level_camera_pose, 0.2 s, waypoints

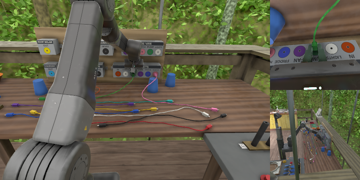R -5 335 883, -2 85 53, -100 0 -4, 13. Base. Camera 443, 1 46 89, 100 -2 0
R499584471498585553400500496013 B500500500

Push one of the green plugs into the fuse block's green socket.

R499584473498584555400500496000
